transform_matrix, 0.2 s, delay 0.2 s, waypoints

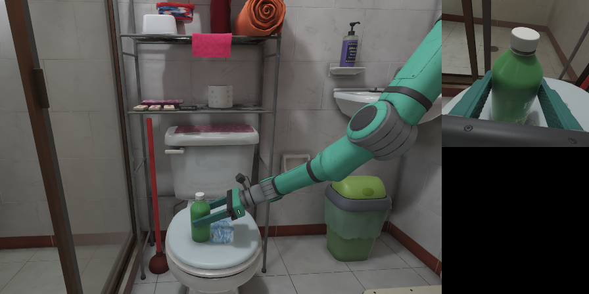R 704 -246 84, 91 -10 -41, -11 -99 0, 71. Camera 687 536 572, -8 -96 -29, -100 8 0
matrix: 0.409 -0.107 0.906 0.704 -0.040 -0.994 -0.099 -0.246 0.912 0.005 -0.411 0.084; gripper: 0.071

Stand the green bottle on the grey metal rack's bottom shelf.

matrix: 0.410 -0.106 0.906 0.706 -0.041 -0.994 -0.097 -0.244 0.911 0.002 -0.412 0.084; gripper: 0.059
